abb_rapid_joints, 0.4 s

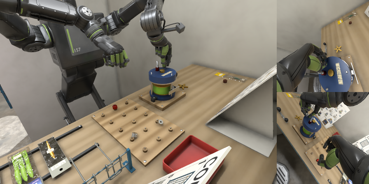R joints 125 27 -109 128 -104 61 -97, 384 -8 174, -1 1 -100, 91 42 0, 13, tips 18 27 106, 18 67 108, 6 43 74, -10 40 66, -22 39 60. L joints 121 19 -126 89 111 -104 164, 466 201 151, 1 1 -100, 33 -94 0, 7, tips 15 -34 124, 23 -56 124, 6 -58 124, -10 -43 56, -22 -42 51. Torso joints 358. Base. Camera 920 -343 408, -67 55 -49, 66 75 -7
T_ROB_R: MoveAbsJ [124.7,27.0,-108.6,127.5,-104.4,60.6,-96.9], vmax, fine, tool0;
T_ROB_R: g_MoveTo 13.4;
T_ROB_R: Set_thumb [17.7,26.8,106.4];
T_ROB_R: Set_index [17.5,67.2,108.1];
T_ROB_R: Set_middle [6.4,43.4,74.0];
T_ROB_R: Set_ring [-10.0,40.3,66.1];
T_ROB_R: Set_little [-21.6,38.7,59.7];
T_ROB_L: MoveAbsJ [121.1,19.4,-126.5,89.0,111.2,-104.4,164.2], vmax, fine, tool0;
T_ROB_L: g_MoveTo 7.3;
T_ROB_L: Set_thumb [15.1,-34.4,123.7];
T_ROB_L: Set_index [23.4,-55.9,124.3];
T_ROB_L: Set_middle [5.6,-57.5,123.6];
T_ROB_L: Set_ring [-10.1,-43.2,55.7];
T_ROB_L: Set_little [-21.9,-41.6,51.0];
Set_torso [357.8];
Set_base [0.0,0.0,0.0];

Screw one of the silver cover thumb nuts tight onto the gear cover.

T_ROB_R: MoveAbsJ [124.8,27.0,-108.6,127.5,-104.4,60.6,-97.0], vmax, fine, tool0;
T_ROB_R: g_MoveTo 13.6;
T_ROB_R: Set_thumb [17.6,26.1,106.5];
T_ROB_R: Set_index [17.2,67.7,108.0];
T_ROB_R: Set_middle [6.4,43.7,73.6];
T_ROB_R: Set_ring [-10.0,40.2,65.8];
T_ROB_R: Set_little [-21.2,38.8,59.0];
T_ROB_L: MoveAbsJ [121.4,19.6,-126.3,88.9,111.4,-104.9,163.8], vmax, fine, tool0;
T_ROB_L: g_MoveTo 0.0;
T_ROB_L: Set_thumb [17.0,-55.8,115.5];
T_ROB_L: Set_index [22.0,-47.0,120.9];
T_ROB_L: Set_middle [5.5,-46.3,118.8];
T_ROB_L: Set_ring [-10.0,-42.8,55.6];
T_ROB_L: Set_little [-21.5,-41.5,51.0];
Set_base [0.0,0.2,0.0];
